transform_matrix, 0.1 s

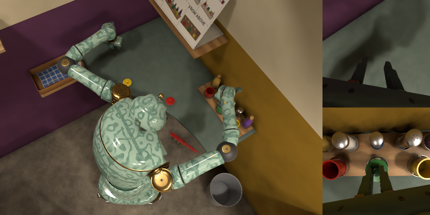R 631 -15 87, 24 5 -97, 26 -97 1, 15. L 252 625 82, 16 19 -97, 75 -66 -1, 37. Base. Camera -15 -384 1451, 22 34 -91, 88 -47 3
right matrix: 0.936 0.257 0.239 0.631 0.251 -0.966 0.054 -0.015 0.245 0.009 -0.969 0.087; gripper: 0.015
left matrix: 0.646 0.747 0.157 0.252 0.721 -0.665 0.194 0.625 0.249 -0.012 -0.968 0.082; gripper: 0.037
base: 0.000 0.000 0.000

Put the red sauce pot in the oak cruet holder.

right matrix: 0.936 0.256 0.239 0.630 0.251 -0.967 0.055 -0.015 0.245 0.009 -0.969 0.085; gripper: 0.000
